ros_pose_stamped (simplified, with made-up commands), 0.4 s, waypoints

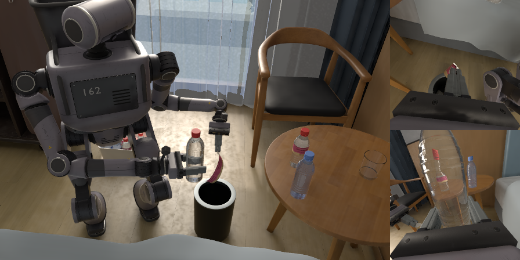R 381 280 692, 19 98 -4, 98 -19 -1, 58. L 169 448 544, 73 -34 -59, -41 -91 2, 2. Camera 1227 -74 1533, -75 29 -60, 35 94 2
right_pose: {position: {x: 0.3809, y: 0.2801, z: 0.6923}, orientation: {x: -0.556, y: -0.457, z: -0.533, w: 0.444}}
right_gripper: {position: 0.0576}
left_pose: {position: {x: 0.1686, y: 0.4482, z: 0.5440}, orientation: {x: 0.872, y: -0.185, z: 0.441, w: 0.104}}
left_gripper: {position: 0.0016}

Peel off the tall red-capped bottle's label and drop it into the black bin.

right_pose: {position: {x: 0.3807, y: 0.2805, z: 0.6941}, orientation: {x: -0.558, y: -0.456, z: -0.536, w: 0.440}}
right_gripper: {position: 0.0506}
left_pose: {position: {x: 0.1516, y: 0.4603, z: 0.5064}, orientation: {x: 0.894, y: -0.171, z: 0.406, w: 0.076}}
left_gripper: {position: 0.0000}
